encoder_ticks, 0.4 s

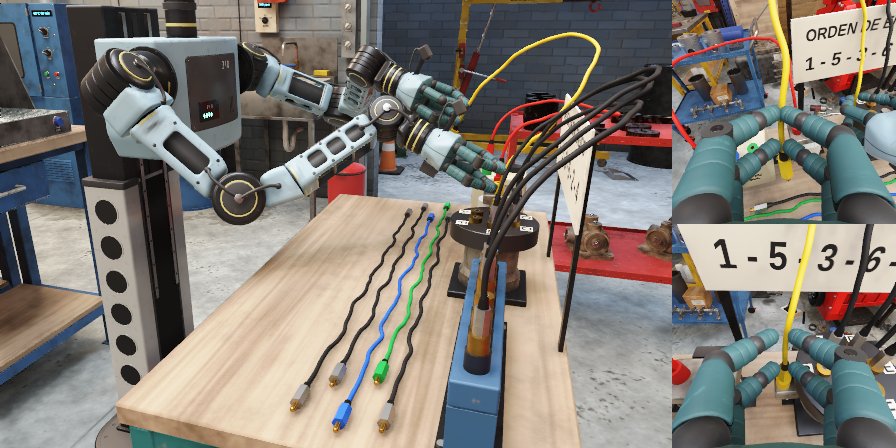R joints 40 -4 -33 84 -23 -68 127, 692 -58 169, 91 -9 -40, -7 -100 6, 7, tips 19 -12 131, 19 11 131, -19 12 131, -19 -12 131. L joints 59 35 -53 116 16 -75 138, 612 95 256, 92 -14 -37, -19 -98 -10, 0, tips 18 3 129, 19 -10 130, -19 -10 129, -19 6 128. Torso joints 636. Base. Camera 704 -1022 417, -28 90 -34, 95 30 0
2508,2008,1676,3007,1791,1274,3492,7,19,-12,131,19,11,131,-19,12,131,-19,-12,131,2717,2448,1440,3371,2235,1192,3618,0,18,3,129,19,-10,130,-19,-10,129,-19,6,128,636,0,0,2048

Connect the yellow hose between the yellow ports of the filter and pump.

2405,2063,1673,3247,1801,1151,3442,41,19,-29,131,19,29,131,-19,29,131,-19,-29,131,2691,2368,1390,3298,2066,1272,3676,0,18,-25,107,19,32,93,-19,29,96,-19,-32,94,636,0,0,2048
